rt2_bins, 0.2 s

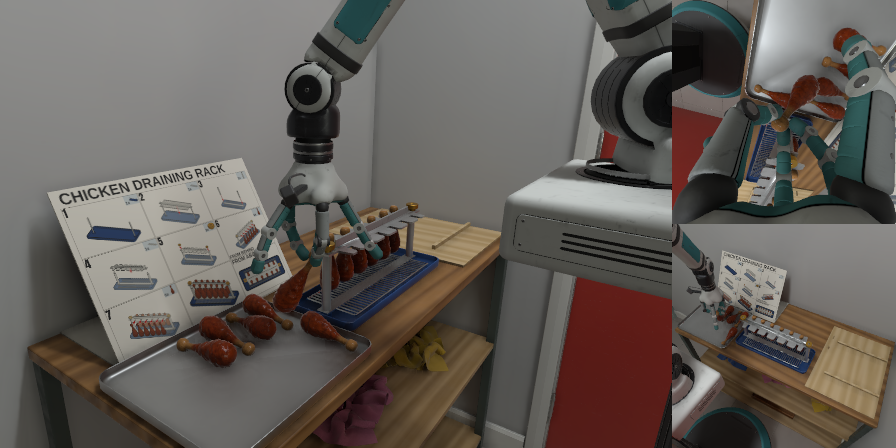R 455 206 959, 0 0 -100, 84 -54 0, 16, tips 0 -17 146, 93 -31 143, 9 11 146, -10 13 146, -98 -32 141. Base. Camera 0 747 1234, 57 -76 -30, -79 -61 2

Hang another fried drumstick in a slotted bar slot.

0 119 85 131 128 128 182 254 128 128 128 128 128 128 128 128 128 128 128 128 128 128 128 128 128 128
